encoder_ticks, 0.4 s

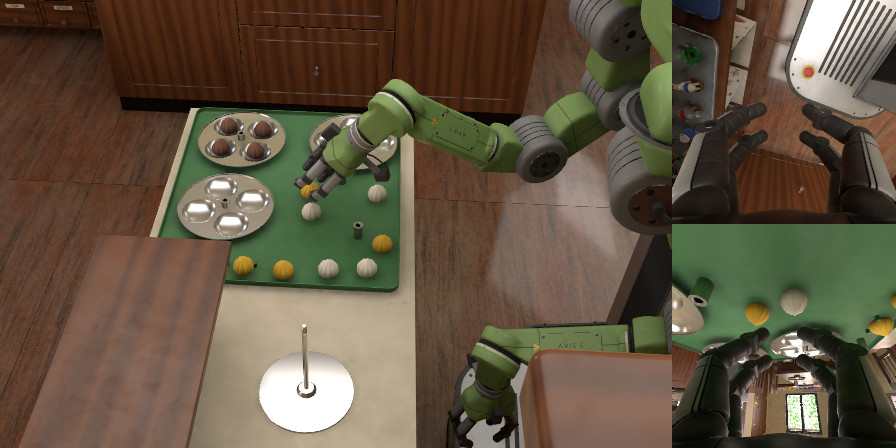R joints -21 -17 60 82 125 111 81, 569 -97 905, 60 -12 -79, 20 98 0, 30, tips 18 -23 147, 18 23 146, -18 23 147, -18 -22 146. L joints -4 -48 29 91 25 -85 49, 213 187 560, 0 0 -100, -94 -34 0, 39, tips 18 27 147, 18 -27 147, -18 -27 147, -18 27 147. Torso joints 637. Base. Camera 397 997 1889, 8 -70 -71, -99 -12 1
1807,1851,2728,2978,3467,3312,2965,30,18,-23,147,18,23,146,-18,23,147,-18,-22,146,1998,1502,2375,3085,2330,1076,2604,39,18,27,147,18,-27,147,-18,-27,147,-18,27,147,637,0,0,2048

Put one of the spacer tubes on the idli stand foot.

1666,1742,2749,3071,3357,3378,3037,30,18,-23,147,18,23,147,-18,23,147,-18,-23,146,1998,1502,2375,3085,2330,1076,2604,39,18,28,147,18,-28,147,-18,-28,147,-18,28,147,637,0,0,2048
